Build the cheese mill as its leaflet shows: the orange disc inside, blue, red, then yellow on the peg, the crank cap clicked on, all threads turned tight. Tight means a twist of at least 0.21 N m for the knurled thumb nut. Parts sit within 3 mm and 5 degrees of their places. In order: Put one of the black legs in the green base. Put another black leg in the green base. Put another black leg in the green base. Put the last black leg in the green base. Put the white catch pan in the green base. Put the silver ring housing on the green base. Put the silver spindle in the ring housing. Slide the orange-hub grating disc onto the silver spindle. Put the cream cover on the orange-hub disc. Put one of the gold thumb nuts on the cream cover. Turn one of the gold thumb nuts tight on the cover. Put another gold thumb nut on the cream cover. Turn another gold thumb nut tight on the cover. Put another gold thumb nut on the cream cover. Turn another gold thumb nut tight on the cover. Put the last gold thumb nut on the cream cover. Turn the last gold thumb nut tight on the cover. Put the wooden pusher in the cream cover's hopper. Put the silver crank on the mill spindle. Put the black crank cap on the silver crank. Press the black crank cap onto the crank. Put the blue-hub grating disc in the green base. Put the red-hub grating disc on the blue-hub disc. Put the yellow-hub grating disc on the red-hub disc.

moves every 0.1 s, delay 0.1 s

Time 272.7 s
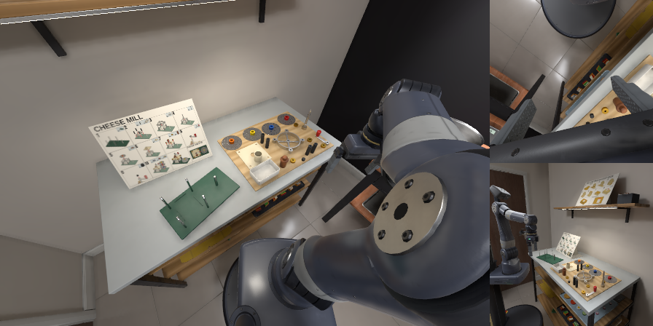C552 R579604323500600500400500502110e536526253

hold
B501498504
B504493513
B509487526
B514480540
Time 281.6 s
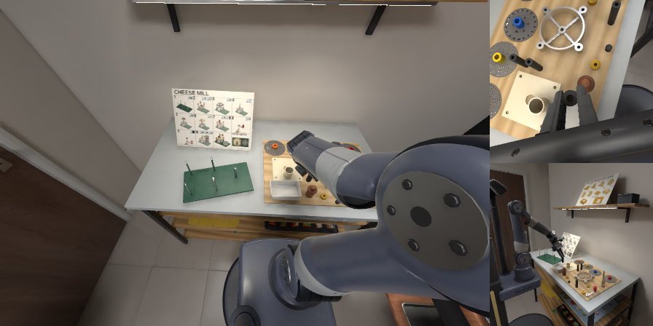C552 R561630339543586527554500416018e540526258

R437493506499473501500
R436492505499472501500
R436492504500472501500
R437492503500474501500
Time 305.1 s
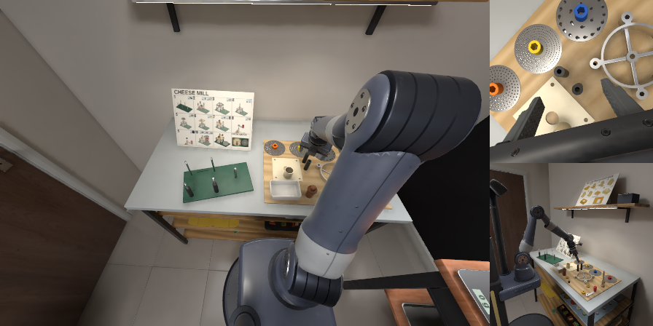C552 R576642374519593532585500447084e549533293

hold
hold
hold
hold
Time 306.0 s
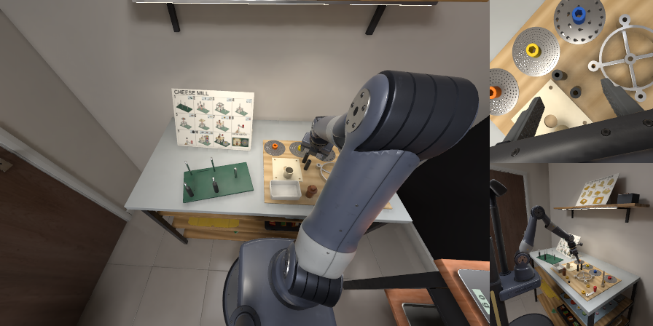C552 R577643374520593532585500447084e549533293

R502504499503505498460
R502506499504508497460
R501507499505510497460
R500507500506510496466
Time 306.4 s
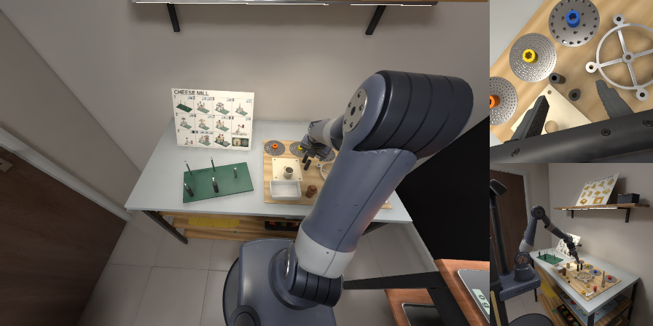C552 R577645374526590534579500439065e548533294

R500507500505509496500
R500511499503506498500
R501515499501503499500
R501519499
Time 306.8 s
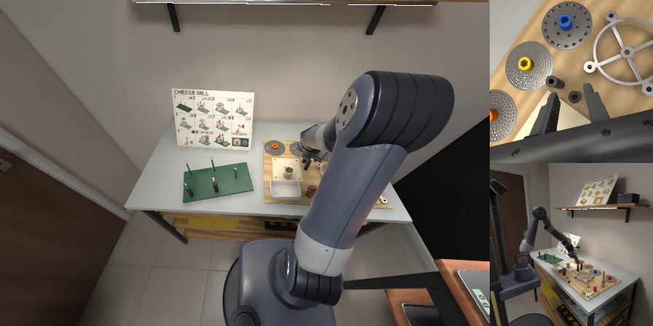C552 R577649374534587536572500431036e547534297

R500521500
R500517499
R500510499501500500500
R500505499
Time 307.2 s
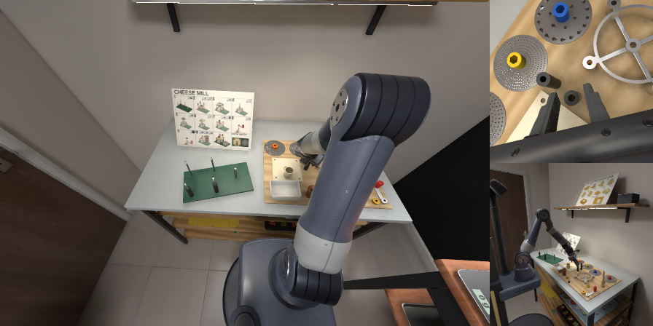C552 R577657374534587536572500430036e548538303

hold
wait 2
R500499499500500500464
hold
hold
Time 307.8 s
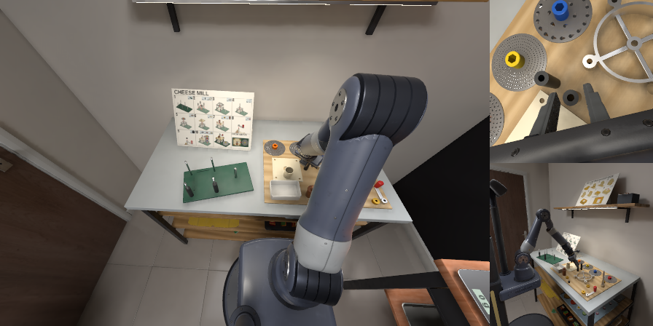C552 R577658374534587536572501430032e548538304

hold
hold
hold
R501497500
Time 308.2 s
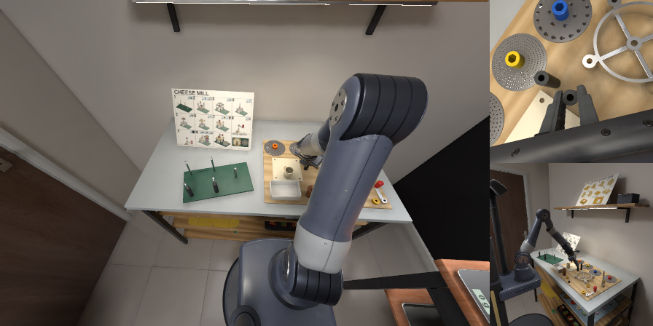C552 R577658374534587536572501430019e548538304

R501493500
R501488499499500500500
R500483499
R500483499
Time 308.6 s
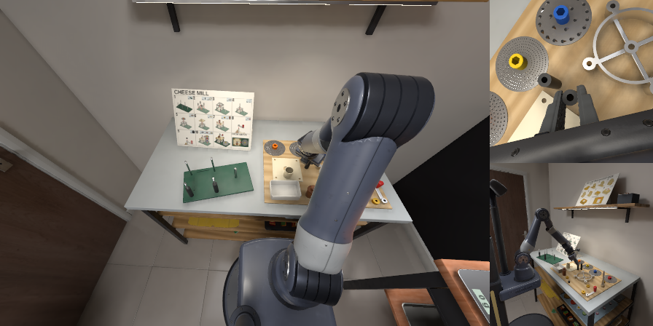C552 R577654374535587535572500430019e548537302

R500486500
R500492500
R500496499
hold
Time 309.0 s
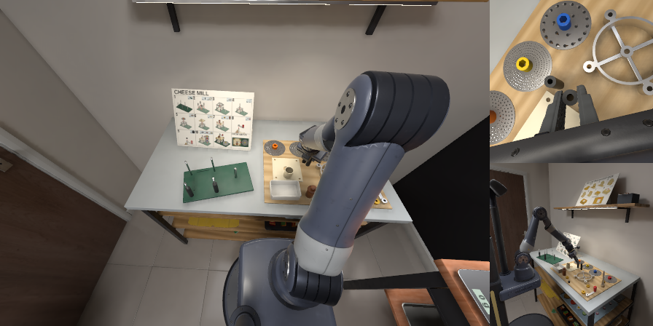C552 R577649374534587535572500430019e547535297

hold
hold
R495493500
R487486499500498499500
R472484498500496500500
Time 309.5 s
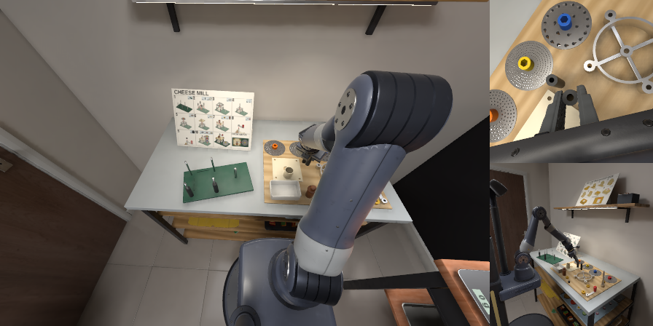C552 R574646374535587536573499431019e546534295

R459487498500493500500
R450488498501490500500
R444489497500489500500
R443489497500488501500
